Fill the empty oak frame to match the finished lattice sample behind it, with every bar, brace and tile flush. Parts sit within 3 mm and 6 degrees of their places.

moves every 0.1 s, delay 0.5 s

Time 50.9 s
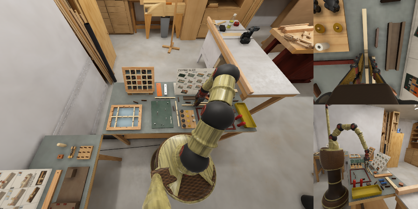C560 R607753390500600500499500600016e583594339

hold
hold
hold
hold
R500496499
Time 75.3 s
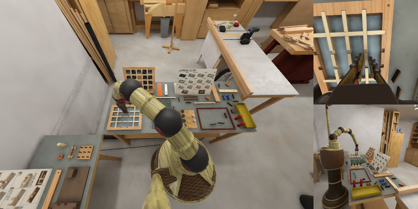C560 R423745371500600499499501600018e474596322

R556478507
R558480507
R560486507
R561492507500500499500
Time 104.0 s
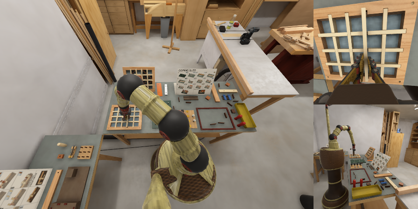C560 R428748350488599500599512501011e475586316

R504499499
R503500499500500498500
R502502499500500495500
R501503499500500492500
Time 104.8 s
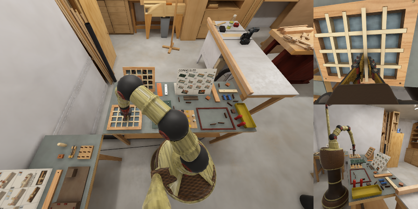C560 R429749350490600500600510501011e474588316

hold
hold
Re495504505
R501499499
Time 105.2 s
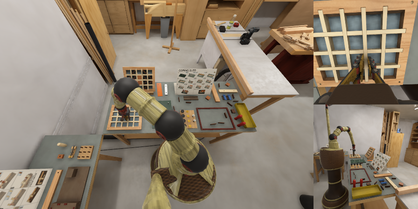C560 R429751349500600499600500501011e471590315

hold
hold
R501499499500500500510
R501500499500500500506
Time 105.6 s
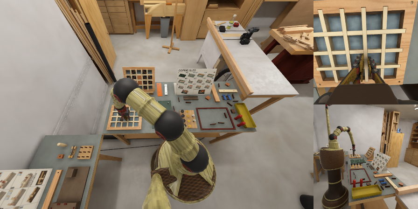C560 R428751349500600500600500501011e470591316

hold
R501499499
hold
hold
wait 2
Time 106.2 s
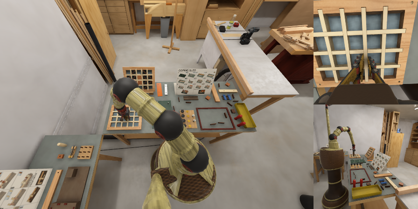C560 R428751349501600499600499501014e469591316

R501489499
R501480501500499500500
R502473509500494501500
R505475518500488500500
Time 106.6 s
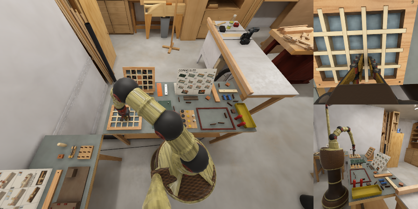C560 R428751349501600500600499501018e469591316

R506479527500484500500
R506485530500482500500
R507490531500481500500
R506492530501480500500
R506492531501480500500
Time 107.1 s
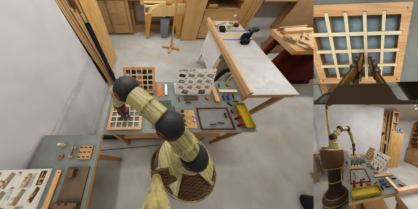C560 R429744352500600500600500506018e473585316

R506493530501480500500
R507494531500480500500
R507496530500480500500
R507496531501481500500
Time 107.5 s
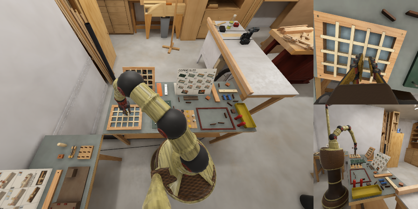C560 R431739364500600499595500531018e477585321

R507498530501481500500
R507498531501480500500
R507500530501480500500
R506500530501481500500
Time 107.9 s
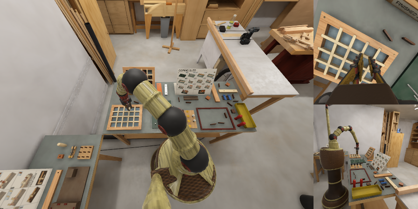C560 R433737376500600499582501557018e480588326

R506502528501482500500
R506502524500484500500
R505501520501487500500
R504500514501490500500
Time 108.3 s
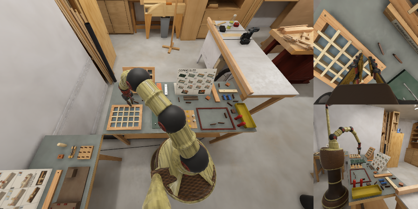C560 R435737389500600499564500577018e482593332

R503500510501493500500
R502501504
R501502501
hold
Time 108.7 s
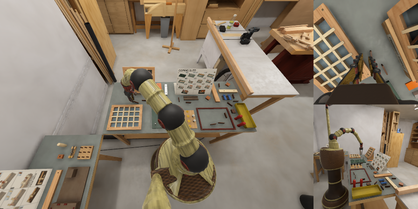C560 R437739400500600499542501591018e484598336

hold
hold
hold
R509506496
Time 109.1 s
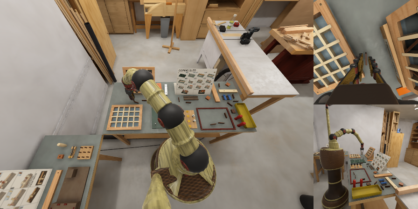C560 R438740403500600500536500593018e484601338

R516513494
R518519493
R513516495
R507516497
R503514498
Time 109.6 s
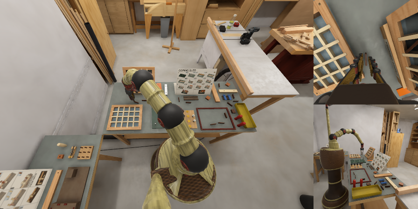C560 R438740403500600500536500593018e484601338

R501511499
R501506499
R501502499
hold
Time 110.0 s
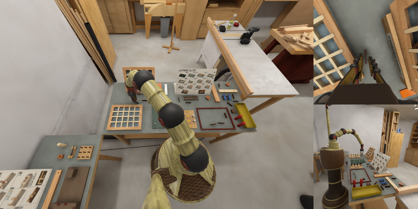C560 R443748401500600500536500593018e485604339

hold
R502498499500500500482
hold
hold
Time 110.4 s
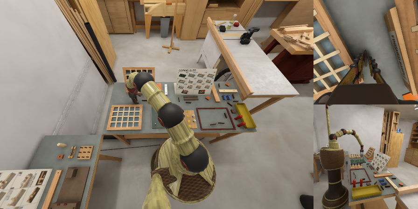C560 R443752401500600500536500593018e485607340

R501498499
hold
hold
hold
hold
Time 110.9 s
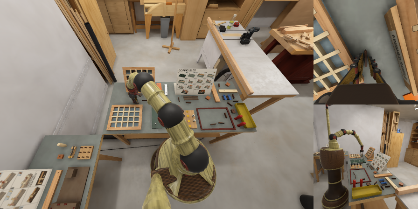C560 R443753401500600500536500593014e485607340

R501497499
R501490499
R501480499
R499467498
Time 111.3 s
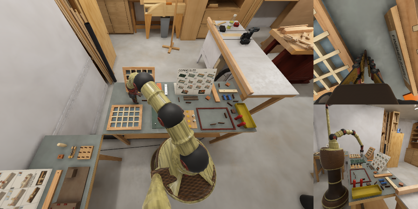C560 R443753401500600500536500593007e485607340

R496460494500501500500
R486462483500504500500
R476470471499506500500
R467481463499508500500
R464489462499508500500
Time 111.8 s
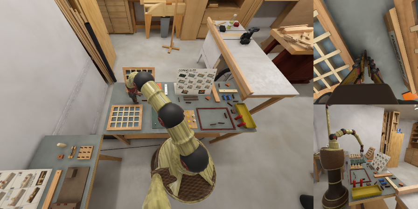C560 R443748401500600500536500593007e486602338

R464497461499508500500
R464500460499508501500
R464501460499509501500
R464501460500509501500
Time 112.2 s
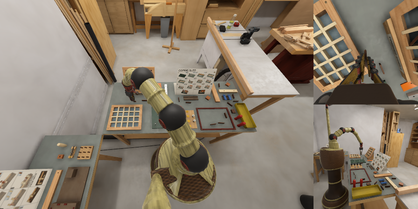C560 R436735393500600500541500591007e482592331

R464503460500509500500
R464506460499508501500
R465508462499508501500
R467508464499508501500
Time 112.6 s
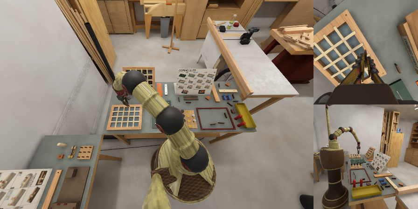C560 R421734378500600500552500586007e474591323

R472508469500507501500
R478507474500505501500
R484505481500504501500
R490503486
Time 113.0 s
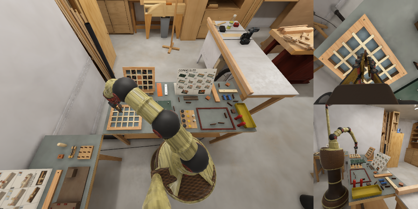C560 R404737361500600499563500578007e465594315

R496503492
R499502498
R501501500
hold
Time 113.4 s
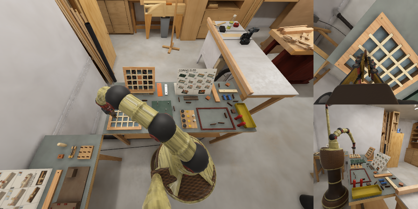C560 R395741352500600499569500573007e459598310

Re494506504
hold
hold
hold
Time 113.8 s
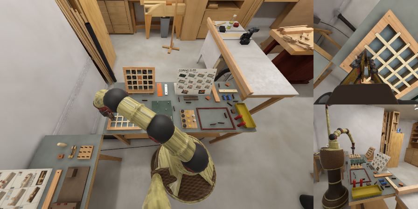C560 R393743349500600499570501572007e458600309

R502501499
R502505499
R502506499
R501505499
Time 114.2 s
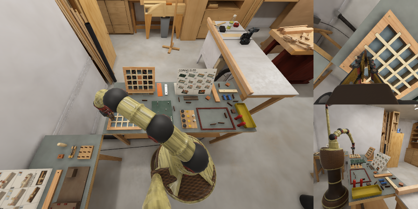C560 R393743349500600499570501572007e458600309

R502505499
R502507498
R502506499
R501505499
